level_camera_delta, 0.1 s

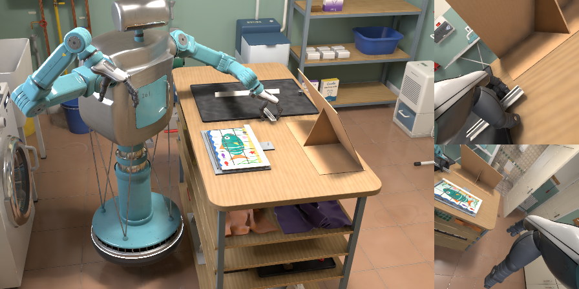R -303 687 1405, 0 100 0, 98 0 -20, 96, tips 15 -12 123, 21 106 124, 4 106 125. L 261 1034 1960, 4 100 -9, -98 2 -21, 46, tips 15 -17 124, 23 -77 125, 6 -77 125. Base. Camera 1050, 1 52 86, 100 -2 0

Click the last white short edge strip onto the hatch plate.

Rt500500500i500500500m500500500 L500497505504495486501t500500500i500500500m500501500
